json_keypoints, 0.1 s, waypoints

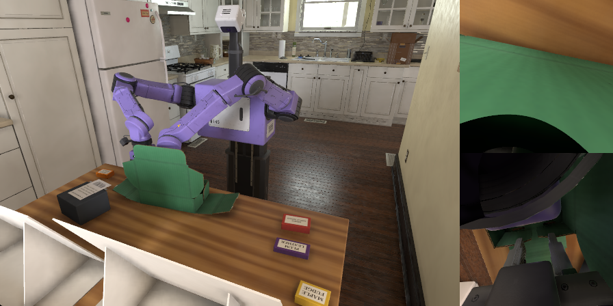R 512 -151 67, 4 1 -100, 99 13 4, 40. L 497 -40 16, 0 1 -100, 14 -99 -1, 94. Base. Camera 1225 524 582, -83 -39 -41, -42 91 -1
{"right": {"points": [507.3, -152.8, 186.6, 481.7, -155.3, 65.6, 541.6, -147.4, 67.8]}, "left": {"points": [496.7, -40.5, 135.6, 505.0, -96.1, 15.3, 489.6, 16.8, 16.0]}, "base": [0.0, 0.0, 0.000]}

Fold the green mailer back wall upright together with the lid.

{"right": {"points": [510.9, -153.8, 174.5, 482.5, -157.4, 54.0, 543.4, -149.2, 55.1]}, "left": {"points": [498.0, -34.1, 184.5, 505.6, -88.3, 63.5, 490.2, 24.5, 65.5]}}
